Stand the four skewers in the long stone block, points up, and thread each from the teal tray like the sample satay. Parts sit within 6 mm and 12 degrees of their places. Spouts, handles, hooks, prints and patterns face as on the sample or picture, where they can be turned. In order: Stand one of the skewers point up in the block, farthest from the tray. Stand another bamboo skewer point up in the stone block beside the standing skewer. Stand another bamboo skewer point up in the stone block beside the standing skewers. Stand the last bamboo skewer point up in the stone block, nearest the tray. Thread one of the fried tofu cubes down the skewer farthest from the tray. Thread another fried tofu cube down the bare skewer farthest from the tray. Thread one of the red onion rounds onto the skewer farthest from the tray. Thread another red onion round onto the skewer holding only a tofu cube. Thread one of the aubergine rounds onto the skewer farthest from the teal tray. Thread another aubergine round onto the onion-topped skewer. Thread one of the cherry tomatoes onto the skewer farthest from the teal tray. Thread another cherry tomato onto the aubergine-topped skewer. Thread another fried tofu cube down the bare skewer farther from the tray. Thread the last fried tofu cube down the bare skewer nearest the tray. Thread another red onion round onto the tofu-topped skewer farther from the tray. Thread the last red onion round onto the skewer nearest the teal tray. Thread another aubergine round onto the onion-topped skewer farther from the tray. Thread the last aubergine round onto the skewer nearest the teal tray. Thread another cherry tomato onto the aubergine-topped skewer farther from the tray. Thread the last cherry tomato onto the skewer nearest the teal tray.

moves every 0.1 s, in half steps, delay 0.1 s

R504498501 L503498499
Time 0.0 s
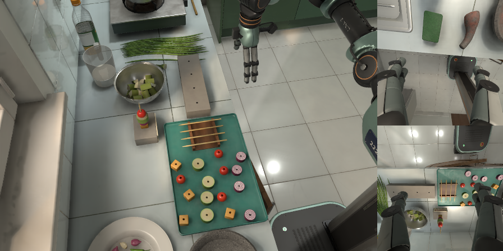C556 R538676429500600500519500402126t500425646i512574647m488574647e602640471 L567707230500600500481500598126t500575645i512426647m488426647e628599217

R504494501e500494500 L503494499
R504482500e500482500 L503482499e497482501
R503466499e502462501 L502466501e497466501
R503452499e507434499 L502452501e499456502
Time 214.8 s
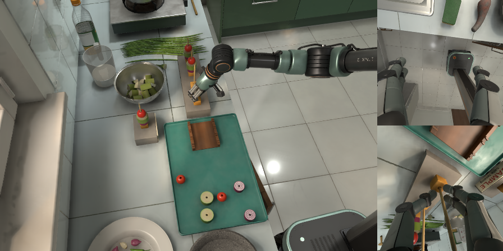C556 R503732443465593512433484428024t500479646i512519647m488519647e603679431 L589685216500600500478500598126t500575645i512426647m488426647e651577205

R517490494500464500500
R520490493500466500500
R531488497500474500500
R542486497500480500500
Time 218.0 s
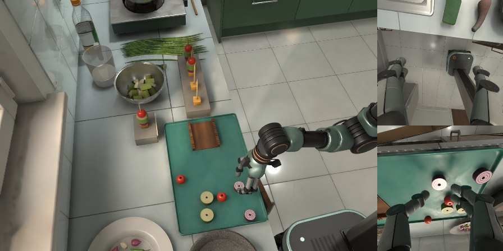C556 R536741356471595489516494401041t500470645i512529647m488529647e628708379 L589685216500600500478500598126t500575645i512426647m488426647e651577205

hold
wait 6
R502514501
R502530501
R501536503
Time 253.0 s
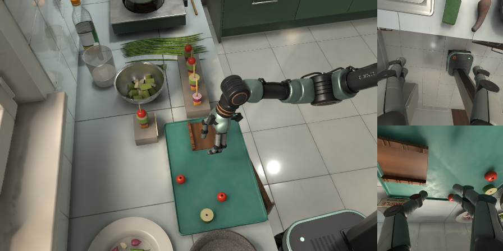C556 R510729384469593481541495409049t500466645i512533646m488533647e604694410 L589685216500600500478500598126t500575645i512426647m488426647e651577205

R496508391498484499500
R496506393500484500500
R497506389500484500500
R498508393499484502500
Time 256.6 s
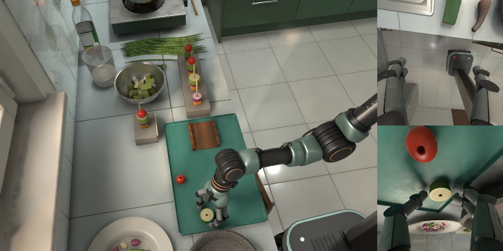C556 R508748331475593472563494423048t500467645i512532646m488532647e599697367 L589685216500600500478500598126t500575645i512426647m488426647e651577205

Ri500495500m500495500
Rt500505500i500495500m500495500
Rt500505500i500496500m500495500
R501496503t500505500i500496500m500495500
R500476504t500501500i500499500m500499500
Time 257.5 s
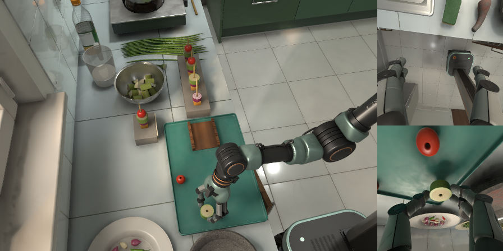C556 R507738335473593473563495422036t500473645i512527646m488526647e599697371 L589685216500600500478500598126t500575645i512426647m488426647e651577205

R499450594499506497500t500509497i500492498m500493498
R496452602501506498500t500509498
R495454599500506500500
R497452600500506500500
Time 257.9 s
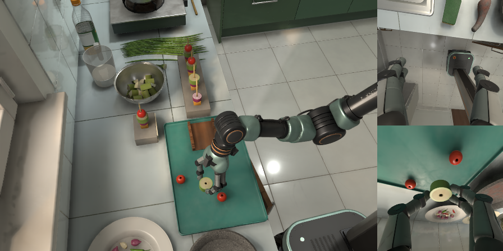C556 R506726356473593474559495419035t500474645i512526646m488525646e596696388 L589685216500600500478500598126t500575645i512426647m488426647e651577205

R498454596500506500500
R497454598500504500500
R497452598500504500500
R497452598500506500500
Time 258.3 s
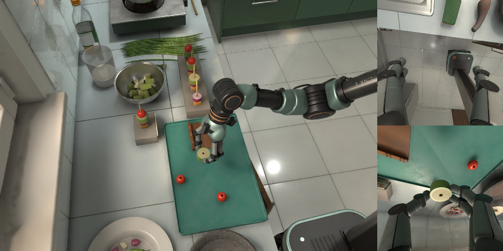C556 R505717377472593475556495417035t500474645i512526646m488525646e595690408 L589685216500600500478500598126t500575645i512426647m488426647e651577205

R497452600500506500500
R497452600500506500500
R498454596500506500500
R497454598500506500500
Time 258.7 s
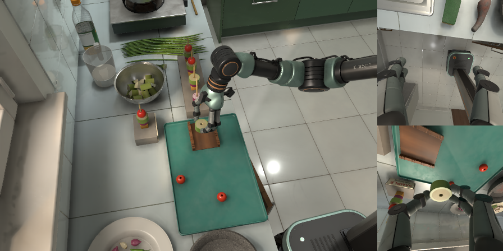C556 R504708396471593476553495415035t500474645i512526646m488525646e595682421 L589685216500600500478500598126t500575645i512426647m488426647e651577205

R497454598500506500500
R498458601500506500500
R498466603500506500500
R497474604501506503500
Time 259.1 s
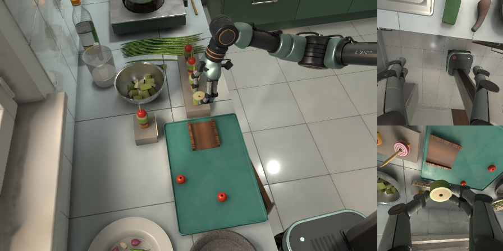C556 R503699418470593477549494413035t500474645i512526646m488525646e596670434 L589685216500600500478500598126t500575645i512426647m488426647e651577205

R498482603501506503500
R500490580500506500500
R499496556
R501498530
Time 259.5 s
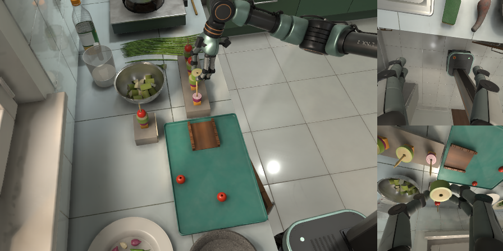C556 R502695440469593478544494411035t500474645i512526646m488525646e596661440 L589685216500600500478500598126t500575645i512426647m488426647e651577205

hold
hold
hold
hold
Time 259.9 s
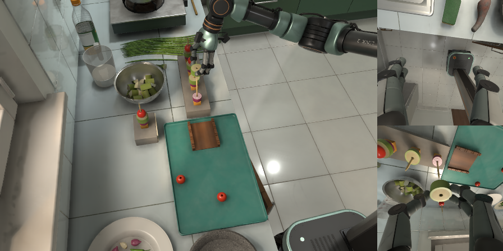C556 R502695443469593479544494411035t500474645i512526646m488525646e596661440 L589685216500600500478500598126t500575645i512426647m488426647e651577205

hold
R503498497
hold
R503498497
hold
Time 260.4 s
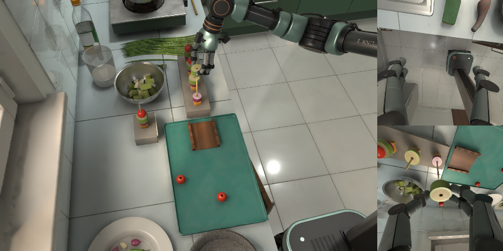C556 R502695442469593479544495411035t500474645i512526646m488525646e596661440 L589685216500600500478500598126t500575645i512426647m488426647e651577205

hold
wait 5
R503514499503500499500
R500530500503500497500t500514496i500488498m500489498
R500538500t500520493i500484496m500485496
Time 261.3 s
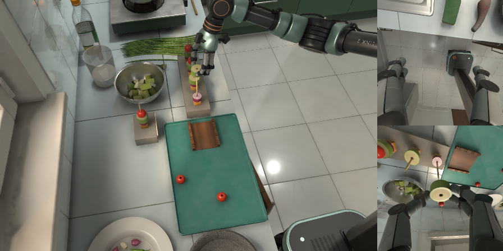C556 R502697442470593480544495411035t500474645i512526646m488525646e595662439 L589685216500600500478500598126t500575645i512426647m488426647e651577205

R502538501
R504538501t500521493i500483495m500485496
R504536501
R504540501503500499500t500520493m500484495
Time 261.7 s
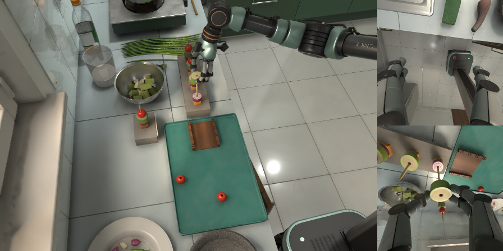C556 R501705443470593480544495410033t500475645i512526646m488524646e596665438 L589685216500600500478500598126t500575645i512426647m488426647e651577205

R502550501
R500564500
R501572503
R501576503
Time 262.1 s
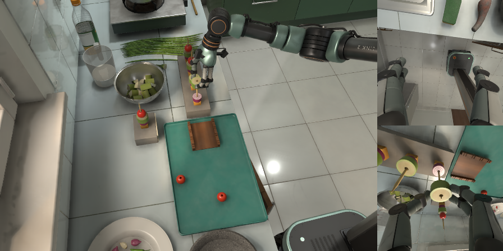C556 R501714442470593481544496411033t500475645i512525646m488524646e596668436 L590685216500600500478500598126t500575645i512426647m488426647e651577205

R504576501
R504564500
R504548500
R502530501
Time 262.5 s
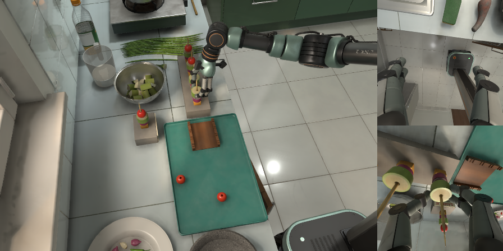C556 R501727443470594481544496410033t500475645i512525646m488524646e595672433 L590685216500600500478500598126t500575645i512426647m488426647e651577205

R502518501
hold
hold
hold
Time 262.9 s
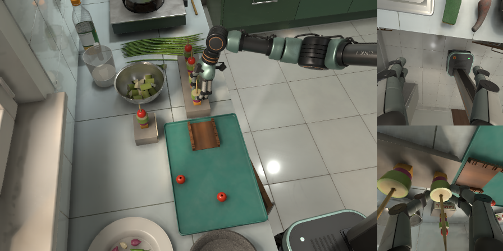C556 R501728443470594481544496410033t500475645i512525646m488524646e595672432 L590685216500600500478500598126t500575645i512426647m488426647e651577205

R503506499t500510497i500491498m500492498
R504500500t500500501i500500501m500500501
R502500501498500499500t500499500i500502500m500502500
R502498501t500498500i500503500m500503500
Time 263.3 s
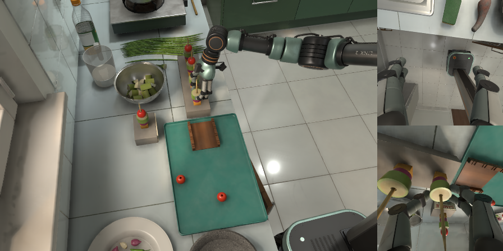C556 R502728443470594481544496410036t500473646i512526647m488525647e596672433 L589685216500600500478500598126t500575645i512426647m488426647e651577205

Rt500497499i500503499m500503499
R506494500t500495500i500505500m500505500
R513476505t500495500i500504500
R524458514t500497500i500502500
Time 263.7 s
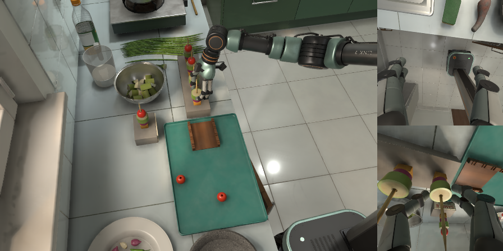C556 R502727443471594481544495410044t500469645i512531646m488529646e596672433 L589685216500600500478500598126t500575645i512426647m488426647e651577205

R541446521
R553444517500502500500m500501500
R544462487500504500500
R526482452498506499500
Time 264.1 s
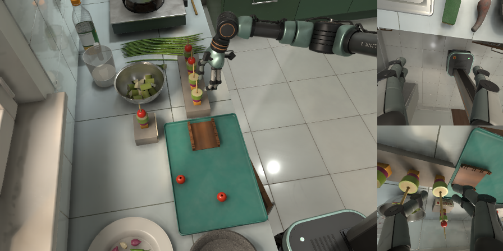C556 R510717446470594482543496410047t500467645i512532646m488531646e605666443 L589685216500600500478500598126t500575645i512426647m488426647e651577205

R506502421497508501500
R494514403499510502500
R487518393500510500500
R484516395500510500500
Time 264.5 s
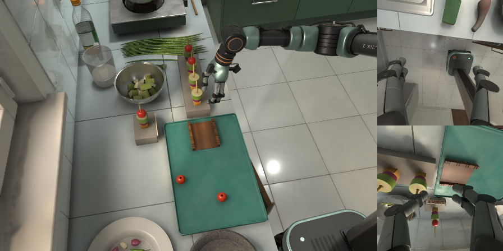C556 R510719425469593483536496407047t500467645i512532646m488531646e608672441 L589685216500600500478500598126t500575645i512426647m488426647e651577205

R481516397499510502500
R477516400499510502500
R474516399497510501500
R469516401499510502500
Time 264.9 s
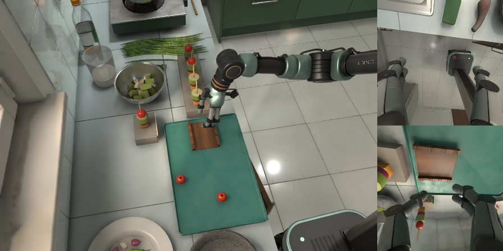C556 R505723403467593485529495404047t500467645i512532646m488531646e602686423 L589685216500600500478500598126t500575645i512426647m488426647e651577205

R465516400500510500500
R462516403500510500500
R456514405499508502500
R456516407499508502500
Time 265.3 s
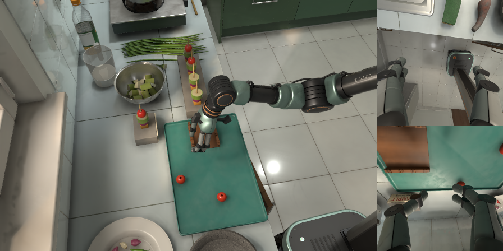C556 R497726384466593487523495403047t500467645i512532646m488531646e595691405 L589685216500600500478500598126t500575645i512426647m488426647e651577205

R457520409499510502500
R460528417499508502500
R472536441499506502500
R488536471
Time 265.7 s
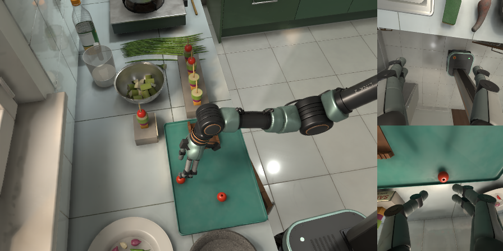C556 R487733364464593489516495402047t500467645i512532646m488531646e586689383 L589685216500600500478500598126t500575645i512426647m488426647e651577205

R497522490
hold
R501498503500500500500
hold
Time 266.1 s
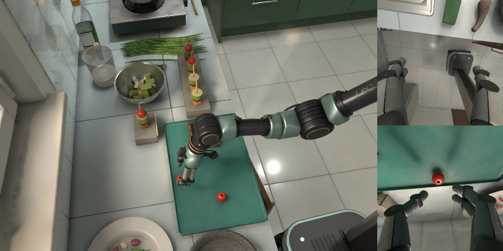C556 R487736363464593489516495401047t500467645i512532646m488531646e586689381 L589685216500600500478500598126t500575645i512426647m488426647e651577205

hold
hold
hold
R502498505
hold
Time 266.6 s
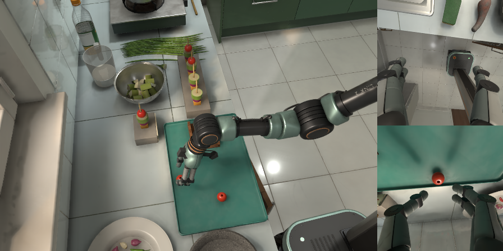C556 R486736363464593489516495401047t500467645i512532646m488531646e586689381 L589685216500600500478500598126t500575645i512426647m488426647e651577205

hold
hold
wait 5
R501512503t500505500i500495500m500495500
R501528503
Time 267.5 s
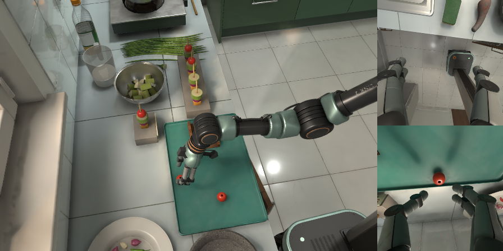C556 R486736363464593489516495401047t500467645i512532646m488531646e586689381 L589685216500600500478500598126t500575645i512426647m488426647e651577205

R502536501
R502536501t500503500
R502536501t500508498i500494499m500494499
R502532501t500502500i500498500m500498500
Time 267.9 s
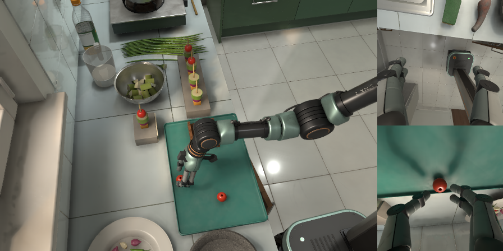C556 R486745363464593489516495401037t500473645i512527646m488527646e586689381 L589685216500600500478500598126t500575645i512426647m488426647e651577205

R502518501t500499500i500500501m500501500
Rt500496501i500502501m500502501
hold
hold
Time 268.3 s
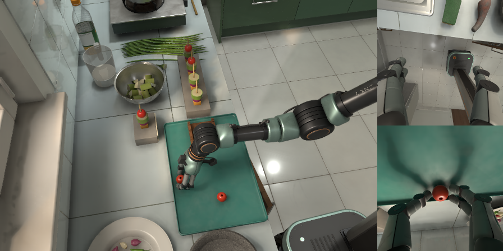C556 R486748363464593489516495401036t500473645i512526647m488526647e586689380 L589685216500600500478500598126t500575645i512426647m488426647e651577205

hold
Rt500504500i500495500m500494500
hold
R501498503t500505500i500495500m500494500
Rt500504500i500494500m500494500
Rt500504500i500495500m500494500
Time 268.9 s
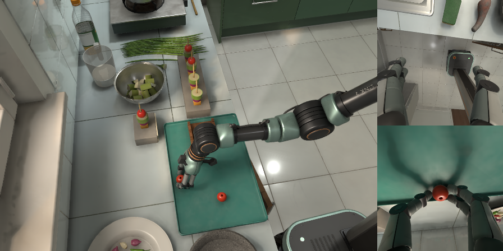C556 R486748363464593489516495401028t500476645i512522647m488521647e586689380 L589685216500600500478500598126t500575645i512426647m488426647e651577205

R504494501t500504501i500494500m500494500
R503474503t500501500i500499499m500499499
R503452508t500504499i500497499m500497499
R505434530t500507497i500495498m500496498
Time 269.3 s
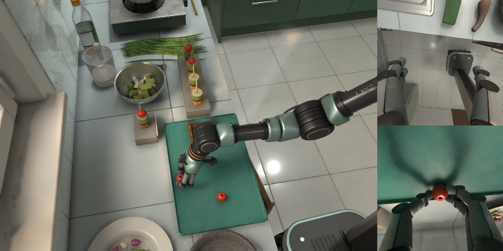C556 R486745364464593489516495401023t500478646i512519647m488517647e586689381 L589685216500600500478500598126t500575645i512426647m488426647e651577205

R510428556
R514434579i500494498m500495498
R515442592
R514446594
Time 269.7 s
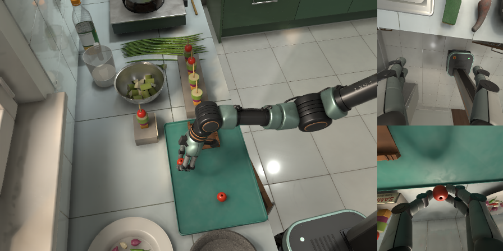C556 R488731377464593489516495401021t500480645i512518647m488516646e588689394 L589685216500600500478500598126t500575645i512426647m488426647e651577205

R513446596500498500500m500495499
R514446594
R515444597
R516446595
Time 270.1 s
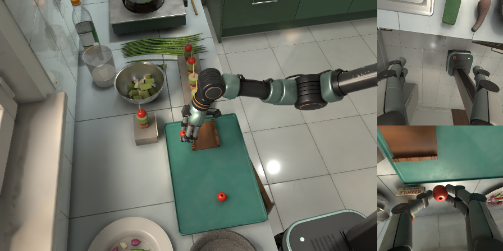C556 R491719397464593489517495402020t500479645i512518647m488516647e589684411 L589685216500600500478500598126t500575645i512426647m488426647e651577205

R514446594
R514446594500498500500
R514448594
R516452599
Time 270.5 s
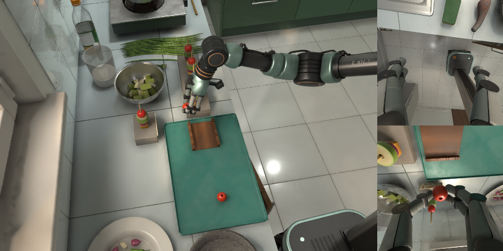C556 R493709415464593489518495402020t500479645i512518646m488516647e591677423 L589685216500600500478500598126t500575645i512426647m488426647e651577205

R516462599
R517470604500498500500
R517480604
R515488607
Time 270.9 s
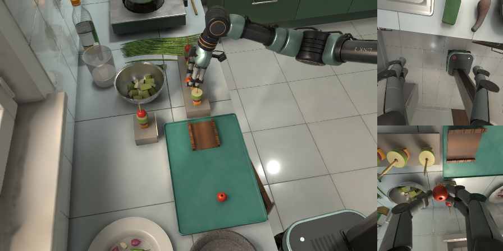C556 R497700441464593488519495402020t500479645i512518646m488516647e594664437 L589685216500600500478500598126t500575645i512426647m488426647e651577205

R515496601
R515498581502500501500
R511500558
R508498529
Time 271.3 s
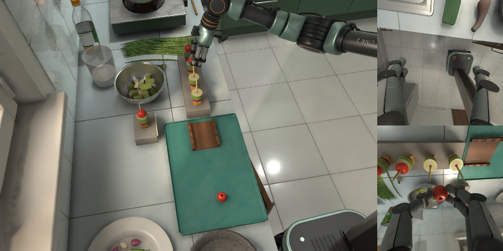C556 R499700459464593488519494402020t500479645i512518646m488516647e594659440 L589685216500600500478500598126t500575645i512426647m488426647e651577205

hold
R503498499
hold
hold
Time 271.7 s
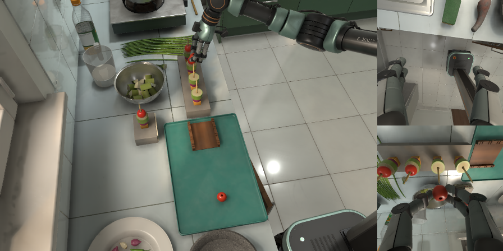C556 R499700463464593488519495402020t500479645i512518646m488516647e593658440 L589685216500600500478500598126t500575645i512426647m488426647e651577205

hold
hold
R503496497
R504496495
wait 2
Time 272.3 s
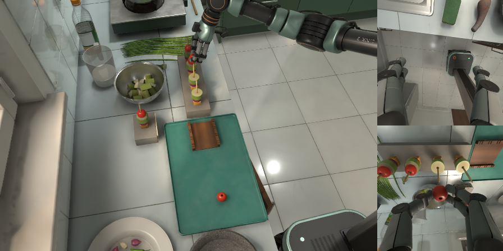C556 R499700462464593489519495402020t500479645i512518646m488516647e594658440 L589685216500600500478500598126t500575645i512426647m488426647e651577205

hold
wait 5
R500512500
R498528499501500498500
R501532498
